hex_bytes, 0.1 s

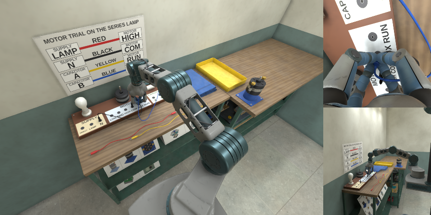R -145 688 678, -7 99 12, -47 7 -88, 5, tips 0 -12 157, 11 0 157, 0 13 157, -14 0 157. Base. Camera 749, 0 74 67, 100 0 0

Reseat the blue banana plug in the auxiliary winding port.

800800800800800800FFF800800800800800800800800800800800800800800800
